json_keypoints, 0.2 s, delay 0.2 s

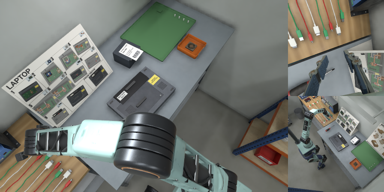R 601 207 117, 38 0 -92, 92 0 38, 52. Base. Camera 197 129 884, 27 -36 -89, -80 -60 0
{"arm": {"points": [555.3, 207.7, 227.8, 568.1, 207.3, 103.2, 634.4, 207.4, 130.7]}, "base": [0.0, 0.0, 0.000]}

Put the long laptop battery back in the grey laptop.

{"arm": {"points": [496.2, 208.9, 279.3, 478.1, 208.8, 154.0, 557.2, 208.9, 168.4]}, "base": [0.0, -0.1, 0.000]}
